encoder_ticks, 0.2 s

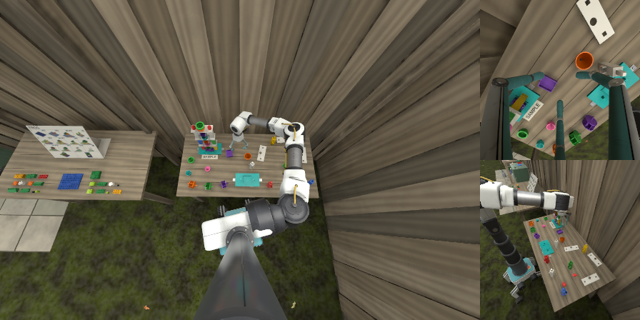R joints 77 31 -106 71 -94 65 48, 575 -133 169, 0 0 -100, -100 10 0, 77, tips 0 -45 200, 39 23 200, -39 23 200. Torso joints 509. Base. Camera 32 -20 1308, 35 -8 -93, -23 -97 0
2924,2397,847,2850,979,2793,2593,77,0,-45,200,39,23,200,-39,23,200,509,0,0,2048

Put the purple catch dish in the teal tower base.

2906,2365,848,2812,977,2782,2590,77,0,-45,200,38,22,200,-38,22,200,509,0,0,2048
